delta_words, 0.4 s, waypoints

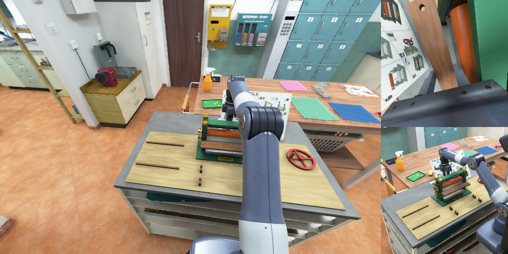R 206 511 606, -2 99 -14, -13 -14 -98, 45. Base. Camera 662, 0 66 75, 100 0 0

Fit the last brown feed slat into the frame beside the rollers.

R down 6 close 10 B500500500
